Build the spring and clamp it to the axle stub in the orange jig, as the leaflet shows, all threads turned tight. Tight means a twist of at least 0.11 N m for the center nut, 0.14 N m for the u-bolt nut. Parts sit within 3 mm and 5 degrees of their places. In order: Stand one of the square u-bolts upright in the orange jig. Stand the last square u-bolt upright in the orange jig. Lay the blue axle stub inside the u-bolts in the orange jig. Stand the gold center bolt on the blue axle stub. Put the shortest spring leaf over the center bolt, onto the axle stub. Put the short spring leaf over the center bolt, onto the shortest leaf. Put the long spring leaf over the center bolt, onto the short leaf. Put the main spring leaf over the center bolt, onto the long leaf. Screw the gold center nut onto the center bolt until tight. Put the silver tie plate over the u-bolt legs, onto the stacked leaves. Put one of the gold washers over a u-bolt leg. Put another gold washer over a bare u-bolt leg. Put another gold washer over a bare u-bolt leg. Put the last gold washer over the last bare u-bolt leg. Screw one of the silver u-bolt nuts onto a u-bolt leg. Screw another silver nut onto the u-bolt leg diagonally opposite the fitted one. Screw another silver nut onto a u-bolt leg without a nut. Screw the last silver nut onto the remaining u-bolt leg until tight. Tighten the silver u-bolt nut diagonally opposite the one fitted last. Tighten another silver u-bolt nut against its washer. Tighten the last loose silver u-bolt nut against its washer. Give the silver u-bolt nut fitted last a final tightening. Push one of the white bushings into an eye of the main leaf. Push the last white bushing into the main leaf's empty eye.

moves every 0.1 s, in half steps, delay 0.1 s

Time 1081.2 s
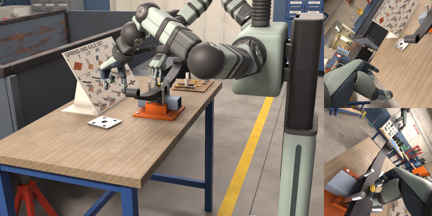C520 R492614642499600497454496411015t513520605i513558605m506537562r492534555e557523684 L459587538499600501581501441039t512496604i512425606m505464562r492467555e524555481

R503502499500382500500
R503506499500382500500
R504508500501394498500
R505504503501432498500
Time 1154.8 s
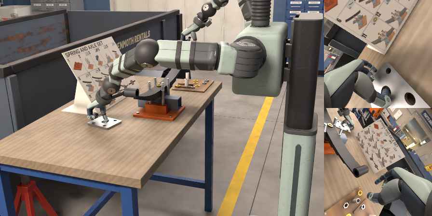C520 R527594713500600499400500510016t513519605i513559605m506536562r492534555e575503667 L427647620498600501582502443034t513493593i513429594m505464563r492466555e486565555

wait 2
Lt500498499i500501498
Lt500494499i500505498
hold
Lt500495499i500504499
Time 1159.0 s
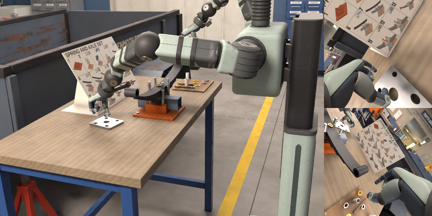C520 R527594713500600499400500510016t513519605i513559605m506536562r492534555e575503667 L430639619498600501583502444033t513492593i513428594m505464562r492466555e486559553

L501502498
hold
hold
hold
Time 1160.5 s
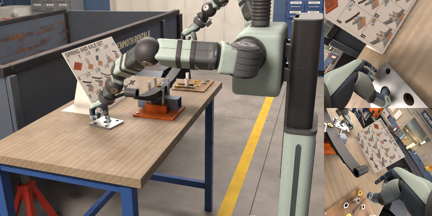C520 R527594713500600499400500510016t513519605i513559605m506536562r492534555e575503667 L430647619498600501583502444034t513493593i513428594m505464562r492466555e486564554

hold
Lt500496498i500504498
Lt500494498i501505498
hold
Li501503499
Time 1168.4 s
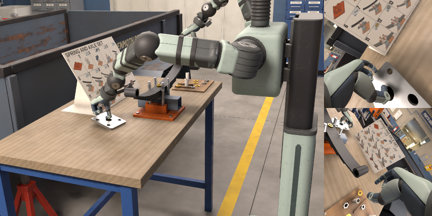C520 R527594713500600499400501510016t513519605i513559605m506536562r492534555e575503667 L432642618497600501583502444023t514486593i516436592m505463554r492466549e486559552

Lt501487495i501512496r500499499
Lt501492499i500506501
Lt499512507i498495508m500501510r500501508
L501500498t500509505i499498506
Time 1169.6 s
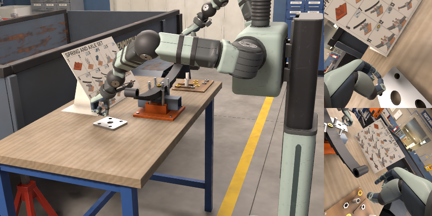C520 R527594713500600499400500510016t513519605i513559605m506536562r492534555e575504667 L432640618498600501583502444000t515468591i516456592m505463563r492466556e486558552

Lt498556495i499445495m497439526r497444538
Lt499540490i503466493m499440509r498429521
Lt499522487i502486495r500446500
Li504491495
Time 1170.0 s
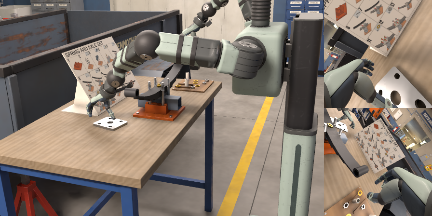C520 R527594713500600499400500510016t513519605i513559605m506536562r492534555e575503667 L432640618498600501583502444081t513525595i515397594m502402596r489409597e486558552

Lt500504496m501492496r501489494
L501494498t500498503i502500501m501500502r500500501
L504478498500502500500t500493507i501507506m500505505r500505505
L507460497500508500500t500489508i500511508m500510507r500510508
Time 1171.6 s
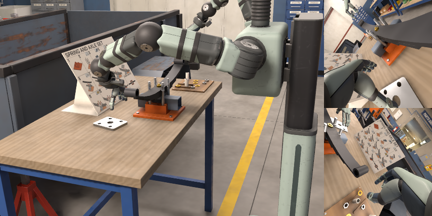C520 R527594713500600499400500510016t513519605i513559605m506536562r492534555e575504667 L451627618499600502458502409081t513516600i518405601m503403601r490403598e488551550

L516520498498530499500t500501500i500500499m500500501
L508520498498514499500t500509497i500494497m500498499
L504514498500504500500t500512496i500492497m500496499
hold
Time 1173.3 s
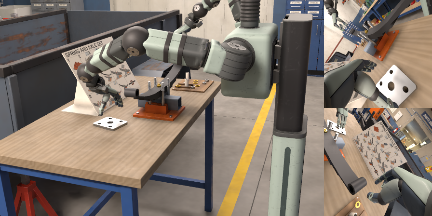C520 R516594708500600499400500509016t513519605i513559605m506536562r492534555e564503662 L443631612499600502441501419081t512517600i518404600m503403601r490403598e477555550

hold
hold
hold
hold
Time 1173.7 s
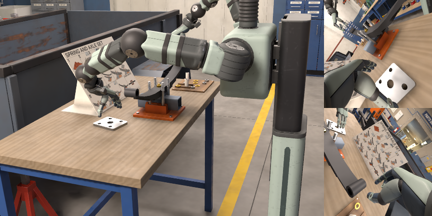C520 R514594708501600499400501509016t513519605i513559605m506536562r492534555e564504662 L442632611500600502441501419081t512517600i518404600m503403601r490403598e477555550

hold
L501512498
L502522501
L503522499
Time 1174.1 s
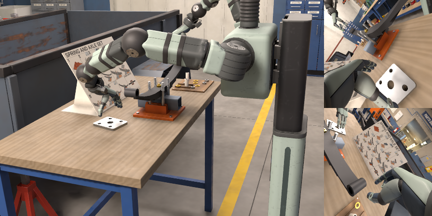C520 R514594708500600499400500509016t513519605i513559605m506536562r492534555e564504662 L442633611500600502441501419081t512517600i518404600m503403601r490403598e477556550

L503514499
L503508499
hold
L501500498
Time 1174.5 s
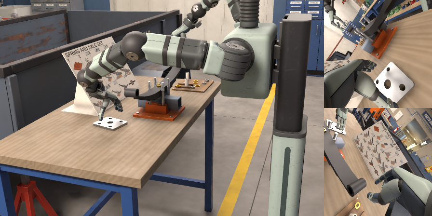C520 R514594708500600499400500509016t513519605i513559605m506536562r492534555e564503662 L442636612500600502441501419081t512517600i518404600m503403601r490403598e476558551

hold
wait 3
L502510497
L500522496
L499530497500502500500
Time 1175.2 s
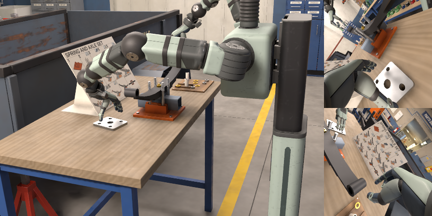C520 R514594708500600499400500509016t513519605i513559605m506536562r492534555e564503662 L442637612499600502441501419081t512517600i518404600m503403601r490403598e476559551

L499528497
L502522497
L504516498
L503506499500500500500
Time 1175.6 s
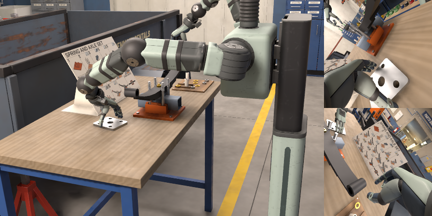C520 R514594708500600499400500509016t513519605i513559605m506536562r492534555e564504662 L442643612500600502441501419081t512517600i518404600m503403601r490403598e476564552

L501500498
hold
hold
Lt500498501i500503502m500502501r500501501
Lt500495503i500506504m500505503r500504503
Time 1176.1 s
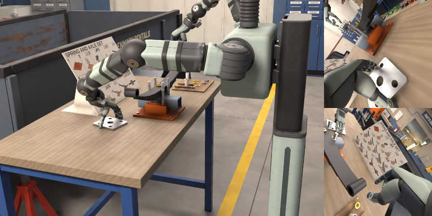C520 R514594708500600499400500509016t513519605i513559605m506536562r492534555e564503662 L442644612500600501441501419081t512517600i518404600m503403601r490403598e476564553

Li500507504m500505503r500505503
Lt500495502i500508503m500505502r500506503
Lt500494502i500504501m500506501r500506502
Lt500494502i500501501m500505501r500505501
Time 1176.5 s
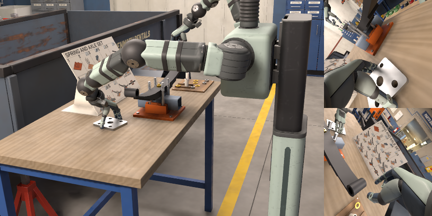C520 R514594708500600499400500509016t513519605i513559605m506536562r492534555e564503662 L442644612500600502441501419081t512514602i517409603m503408604r490407601e476564553

Lt500499501i500499500r500505500
Lt500489502i500506502m500502500r500502501
Lt501475503i500515504m500506501r500504501
Lt501462502i500521504m500510501r500507502
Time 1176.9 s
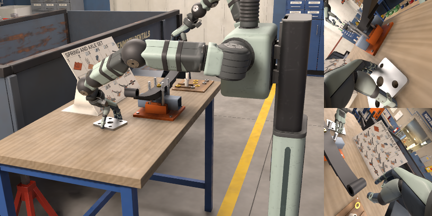C520 R515594708500600499400500509016t513519605i513559605m506536562r492534555e564503662 L442644612500600501441501420081t512511603i518409603m503411605r490411602e476564553

Lt501464502r500506502
Lt501461501i499524504m500514501r500507502
hold
Lr500506501
L502498497
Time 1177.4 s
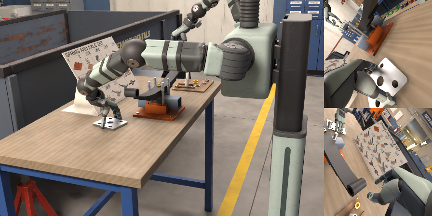C520 R515594708500600499400500509016t513519605i513559605m506536562r492534555e564504662 L442644612500600502441501420081t512508604i517411604m503411605r490411602e476564553

L502494497
L501490498
L501486498
L503482499
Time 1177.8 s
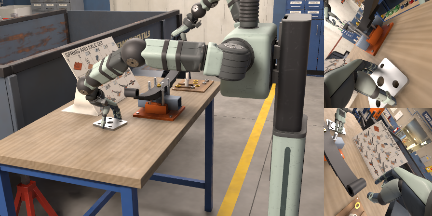C520 R514594708500600499400501509016t513519605i513559605m506536562r492534555e564504662 L442643611500600501441501419081t513508604i517412604m503412605r490412602e476564553

L502482497
L502488497t503474491i500525494m500521498r500503500
L501488498t503476486i500525491m500524496
Lt499497500i501481498m500499500r500500499
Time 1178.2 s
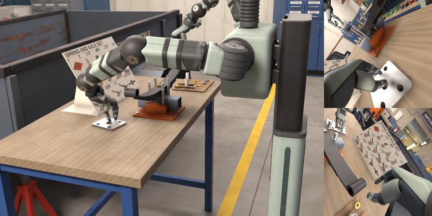C520 R514594708500600499400500509016t513519605i513559605m506536562r492534555e564504662 L442640611500600501441501419013t514464602i517444606m503433605r490417603e476561552

Lt498509505i501473502m500492501r500502499
Lt498513506i501478501m500492501r500503499
Lt499505502i500498499m500504500r500504500
Lt500498500i500502499m500505500r500505500
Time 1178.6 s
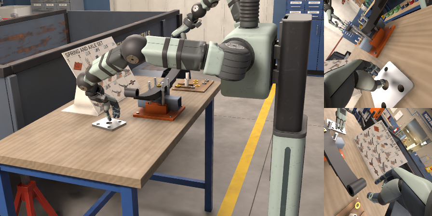C520 R515594708500600499400500509016t513519605i513559605m506536562r492534555e564503662 L442640611500600501441501419026t513466604i517425606m503431605r490420602e476561552

Lt500497500i500505500m500505500r500505500
Li500505500m500505500r500505500
Lt500498500i500506500m500505500r500505500
Lt500498500i500505500m500505500r499505500
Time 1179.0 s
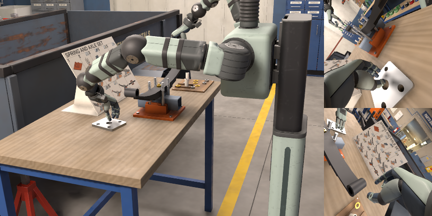C520 R514594708500600499400500509016t513519605i513559605m506536562r492534555e564503662 L442640611500600502441501419018t513465604i517430605m503438605r490426602e476561552

Lt500498500i500505500m500505500r499505500
Li500505500m500505500r500505500
Li500505500m500505500r500505500
Li500505500m500505500r500505500
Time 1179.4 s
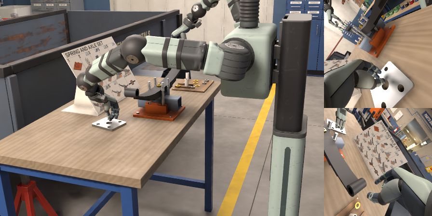C520 R514594708500600499400500509016t513519605i513559605m506536562r492534555e564503662 L442640611500600502441501419010t513463604i517436605m503444605r489432602e476561552

Lt500513500i500508500m500500501r500510500
Lt500516500i500503500m500495500r500507500
Lt500518500i500498500m500491500r500501500
Lt500515500i500492500m500489500r500494500
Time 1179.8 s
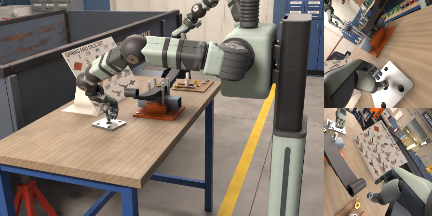C520 R514594708500600499400500509016t513519605i513559605m506536562r492534555e564503662 L442640611500600502441501419018t513474604i517443605m503444606r489441602e476561552

L500498496t500514500i500489500m500488500r500490500
Lt500513500i500488500m500488500r500489500
Lt500513500i500488500m500489500r500489500
L501498498t500512500i500489500m500489500r500489500
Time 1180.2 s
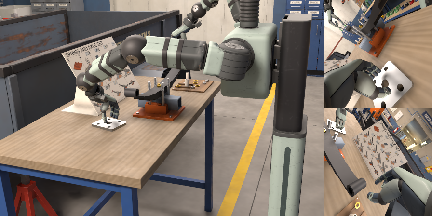C520 R514594708500600499400500509016t513519605i513559605m506536562r492534555e564503662 L442640611500600501441501419048t513491605i517430605m503430606r489430602e476561552

L499498497t500512500i500489500m500489500r500489500
L499500497500498500500t500512500i500489500m500488500r500488500
Lt500511498i500491499m500488499
Lt500511497i500490497m500488498r500488498
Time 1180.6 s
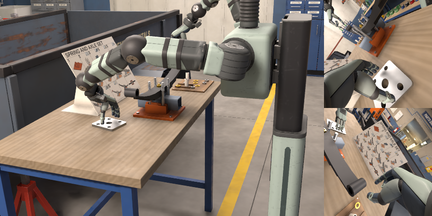C520 R514594708500600499400500509016t513519605i513559605m506536562r492534555e564503662 L441640611500600501441501419077t513505604i518416605m503416606r489416603e476561552

L502498497t500511495i500490495m500489496r500489496
hold
Lt500504498
Lm500499499
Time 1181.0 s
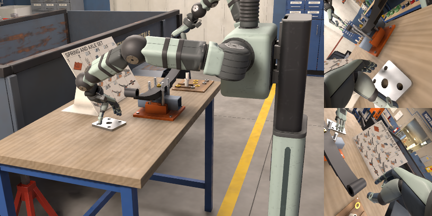C520 R514594708500600499400500509016t513519605i513559605m506536562r492534555e564503662 L441640611500600501442501419081t513517600i518405601m503404602r489404599e476561552

hold
L499498497
hold
hold
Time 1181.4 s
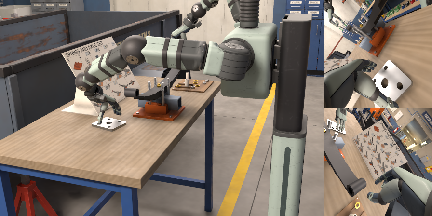C520 R514594708500600499400500509016t513519605i513559605m506536562r492534555e564503662 L441640611500600501442501419081t513517600i518404600m503404602r489403599e476561552

hold
hold
L502498497
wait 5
L501508498
L501516498
L504520498
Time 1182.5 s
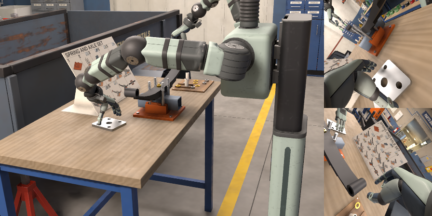C520 R514594708500600499400500509016t513519605i513559605m506536562r492534555e564503662 L441640610500600501442501419081t513517600i518404600m503404602r489403599e476562552

L503518499
L501514498
L501512498
hold
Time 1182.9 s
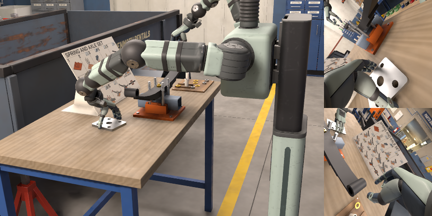C520 R514594708500600499400500509016t513519605i513559605m506536562r492534555e564503662 L441644611500600501442501419081t513517600i518404600m503404602r489403599e476565552

hold
hold
Lt500495503i500503502m500503502r500504502
Lt500494503i500504503m500505503r500505503
Lt500494503i500504503r500505503
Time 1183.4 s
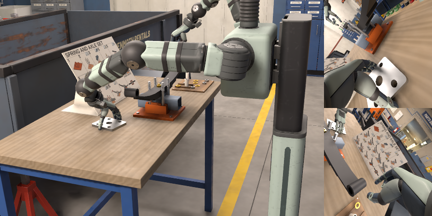C520 R514594708500600499400500509016t513519605i513559605m506536562r492534555e564503662 L441645611500600501441501419081t513515601i518405601m503405602r489405599e476566553

Lt500493502i500506503m500506502r500505502
Lt500494502i500507503m500506502r500506501
Lt500499500i500503501m500506501
L502502497t500501500r500501500
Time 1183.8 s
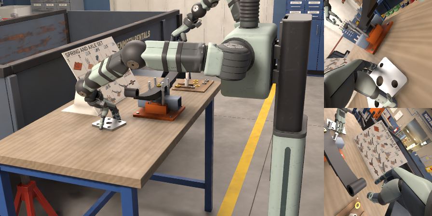C520 R515594708500600499400500509016t513519605i513559605m506536562r492534555e564503662 L441645611500600502441501419081t513511603i518409604m503409605r489411602e476565553

Lm500505501
Li501500500
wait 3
Li499500500
Lt500493502i499503501m500501500r500502501
Lt500483504i499508502m500504500r500503501
Lt500474504i499514503m500507501r500504501
Lt500473504i500514503m500508501r500505501
Lt501475504
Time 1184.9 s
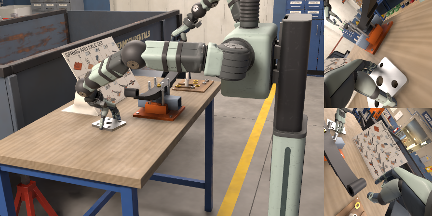C520 R515594708500600499400500509016t513519605i513559605m506536562r492534555e564504662 L441645611500600502441501419081t512509603i518411604m503411604r489411602e476565552

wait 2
L502500497
hold
L502496497
L502494497502498501500
L501490498
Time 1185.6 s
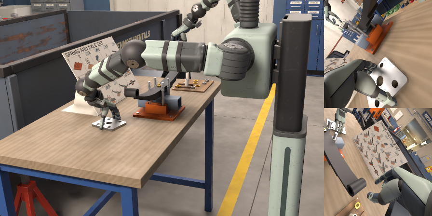C520 R514594708500600499400500509016t513519605i513559605m506536562r492534555e564504662 L441645611500600501441501419081t513510604i518411604m503411605r489411602e476565553

L503486499
L503482499
L503482499
L504486498t499475503i500515504m500509501r501505501
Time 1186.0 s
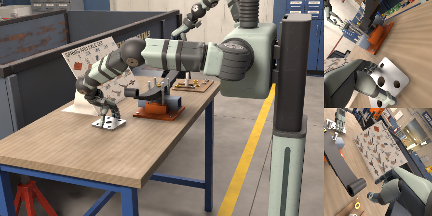C520 R514594708500600499400500509016t513519605i513559605m506536562r492534555e564503662 L441642611499600502442501419075t513502606i518414605m503414605r489413602e476563552

L502494497t500482499i499512502m500508501
L499492497t500488498m500506500
Lt500520498i500492498m500500499r500499499
Lt500521498i501491497m500501499r500502499
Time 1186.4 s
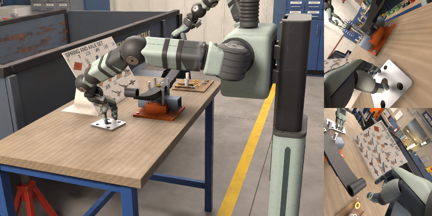C520 R514594708500600499400501509016t513519605i513559605m506536562r492534555e564504662 L441641610499600502442501418039t513478606i517430608m503423606r490417603e476562551

Lt500516499m500504500
Lt500506498i500499499r500504500
Lt500500499i500504500m500505500r500505500
Lt500499499i500506500m500505500
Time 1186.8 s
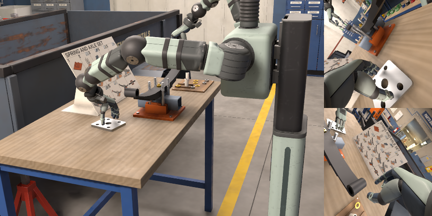C520 R514594708500600499400500509016t513519605i513559605m506536562r492534555e564503662 L441640610499600502442501419062t513498605i518421605m503426605r490419602e476561551

Lt500496500m500505500r500504500
Lt500495500i500504500m500505500r500505500
Lt500495500i500505500m500505500
Lt500496500i500505500m500505500r499505500
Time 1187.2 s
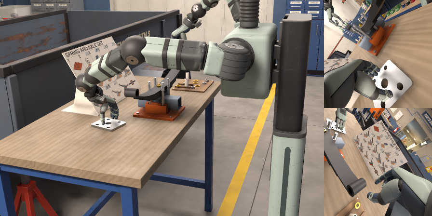C520 R514594708500600499400500509016t513519605i513559605m506536562r492534555e564503662 L441640610499600502442501419052t513494605i518427605m503432605r490425602e476562551

Lt500496500i500505500m500505500r499505500
Lt500495500i500505500m500505500r500505500
Li500505500m500505500r500505500
Lt500496500i500505500m500505500r500505500
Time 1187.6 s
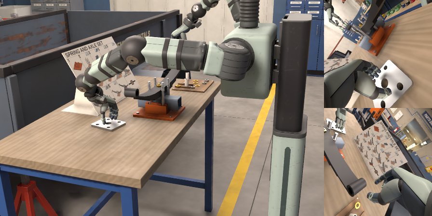C520 R514594708500600499400500509016t513519605i513559605m506536562r492534555e564503662 L441640610499600502442501419041t513489605i518434605m503438605r489431602e476562551

Lt500496500i500505500m500505500r500505500
Lt500496500i500505500m500505500r500505500
Lt500496500i500505500m500505500r500505500
Lt500496500i500505500m500505500r500505500
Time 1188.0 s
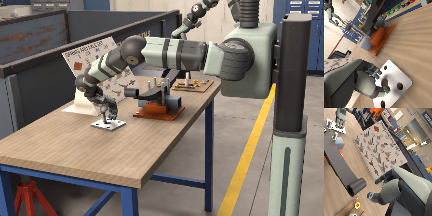C520 R514594708500600499400500509016t513519605i513559605m506536562r492534555e564503662 L441640610499600502442501419031t513485605i518440605m503444605r489437602e476562551

Lt500495500i500505500m500505500r500505500
Lt499495500i500505500m500505500r500505500
Lt499495500i500505500m500505500r500505500
Lt500495500i500505500m500505500r500505500
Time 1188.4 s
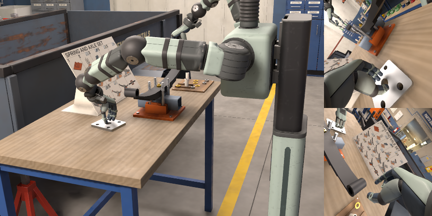C520 R514594708500600499400500509016t513519605i513559605m506536562r492534555e564503662 L441640610499600502442501419020t513480605i518445605m503449605r489443602e476562551

Lt500495500i500505500m500506500r500505500
Lt500495500i500505500m500506500r500505500
Lt500495500i500506500m500505500r500505500
Lt500495500i500506500r500506500
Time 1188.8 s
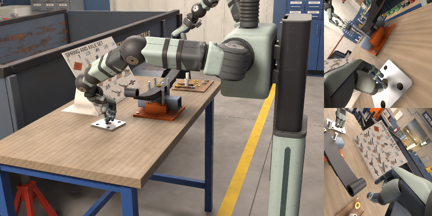C520 R514594708500600499400500509016t513519605i513559605m506536562r492534555e564503662 L441640610499600502442501419008t513475605i518451606m503456606r489449602e476562551

Lt500495500i500505500r500505500
Lt500499501i500500501m500499500
Lt499510502i501485503m500490502r501507496
Lt500524502i502470502m500477504r502515482
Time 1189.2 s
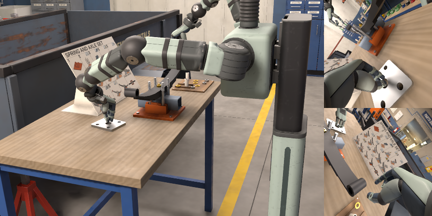C520 R514594708500600499400500509016t513519605i513559605m506536562r492534555e564503662 L441640610499600502442501419001t513470605i518456606m503458606r489454602e476562551

Lt500531500i502461498m501461501r503515464
Lt501531497i501470496m502463498r501508462
Lt500521496r500498472
Li500490497m501487497r500496487
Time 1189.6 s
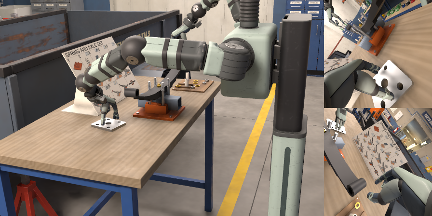C520 R514594708500600499400500509016t513519605i513559605m506536562r492534555e564503662 L441640610499600502442501419072t513503605i520418607m504419607r492470565e476562551

Lr500498495
Lt500497501i501497499m500499499r500499498
L504496500t500492501i500503500m500504500
L505494503t500489501i500507500m500508500
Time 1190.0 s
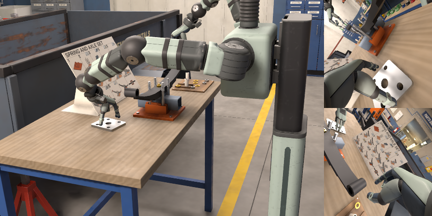C520 R514594708500600499400500509016t513519605i513559605m506536562r492534555e564503662 L441640611499600502442501419081t513509604i520414605m505411605r492466556e476562551

L506492506t500488500i500509500m500510500
L506490509t500490500m500511500
L510488511500498500500t500490500i500507499m500511500
L510486514t500495500i500508500m500511500
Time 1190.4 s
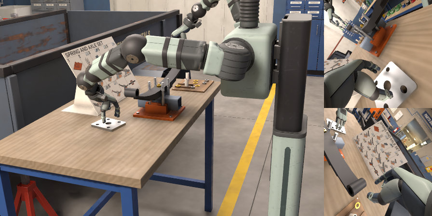C520 R514594708500600499400500509016t513519605i513559605m506536562r492534555e564503662 L442639612499600502442501418059t513495605i520424606m505423605r492466556e476561552

L510488514t500495500i500504500m500505500
L509492513i500504500m500505500
L508496510t500499500i500499500m500501500
L506500506t501490499i500504500m500505499r500500498
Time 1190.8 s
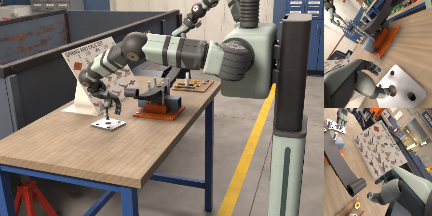C520 R514594708500600499400500509016t513519605i513559605m506536562r492534555e564503662 L443637615499600502443501418046t513489605i520430606m505431605r492466556e477559553

L503504502t500499500i500501500m500501500r500500499
L503506499t500497500i500502500m500503500
Lt499504500i500501499m500499500r500500501
Li500501500
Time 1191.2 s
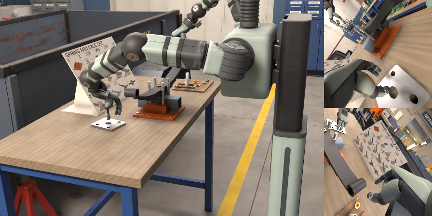C520 R514594708500600499400500509016t513519605i513559605m506536562r492534555e564503662 L444638616499600502443501418040t513486605i520432606m505434605r492466555e477560554

hold
Lt500501500
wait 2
L500508496502498497500
L500516496505498496500
